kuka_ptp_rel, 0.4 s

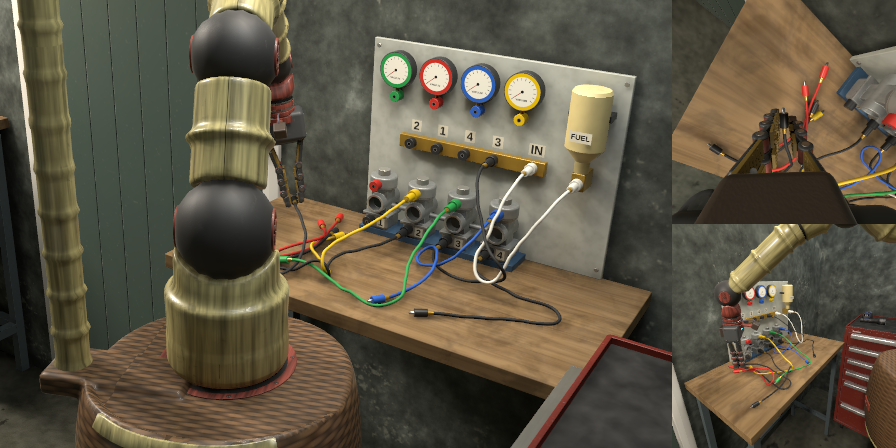R joints -10 31 25 72 -13 51 2, 717 69 94, 6 -16 -99, 27 -95 17, 13. Torso joints 241. Base. Camera -915 -297 746, 91 15 -39, 18 -98 3

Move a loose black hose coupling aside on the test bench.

PTP_REL {A1 -6.71, A2 -7.98, A3 0.20, A4 5.24, A5 2.48, A6 4.75, A7 21.70}
GRIP(0.0)
